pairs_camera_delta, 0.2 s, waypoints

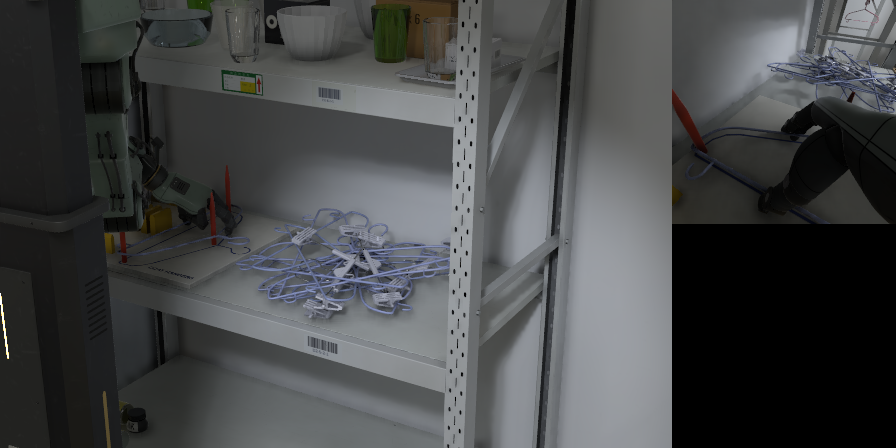R -305 -4 2522, 22 66 72, 91 13 -39, 98, tips 19 0 149, 30 118 151, 9 116 150, -13 52 67. Base. Camera 901, -1 -94 -35

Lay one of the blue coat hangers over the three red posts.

position x=+0 y=+0 z=+0 rotation rx=+0.0 ry=-0.3 rz=+0.5 grip=+1 thumb thumb_x=-1 thumb_y=+0 thumb_z=+0 index index_x=+0 index_y=+1 index_z=+0 middle middle_x=+0 middle_y=+1 middle_z=+0 ring ring_x=+0 ring_y=+0 ring_z=+0 | base forward=-1 left=+0 turn_left=+0.0
